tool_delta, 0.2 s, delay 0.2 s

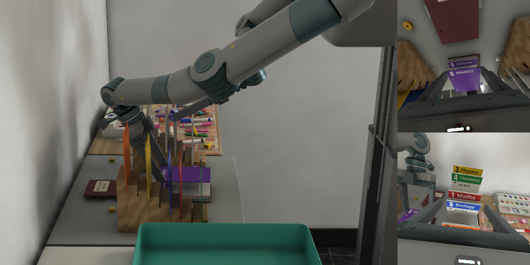R -60 564 1756, -88 47 0, 0 0 100, 128. L -101 684 1560, 47 88 -2, 3 1 100, 104. Base. Camera 760, 0 34 94, 100 -1 0

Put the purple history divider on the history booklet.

R500500500 L501501503500500500492 B500500500
